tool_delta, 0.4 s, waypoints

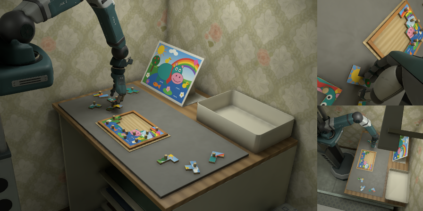R -198 783 1607, -45 82 35, 41 54 -73, 27, tips 15 25 125, 21 67 126, 4 68 126. Camera 850, 1 45 89, 100 -2 0

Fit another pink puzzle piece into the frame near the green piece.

R498499501501500422501t500501500i500501499m500501499
